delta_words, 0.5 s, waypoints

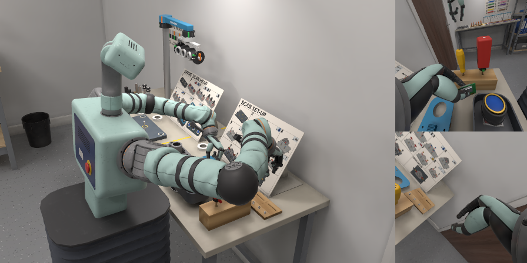R 244 663 1017, 0 100 0, 81 0 58, 8, tips 12 25 105, 13 53 106, 6 37 62. L 62 785 1256, -30 82 -48, -84 0 54, 1, tips 13 -30 104, 13 -50 105, 6 -38 53. Base. Camera 1746, 1 46 89, 100 -1 0

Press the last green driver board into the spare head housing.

R right 0 tipaway 0t500500500i500500500m500500500 L left 82 down 9 away 25 cw 26 tipleft 1 close 1t501488496i502511495m500500500 B500500500
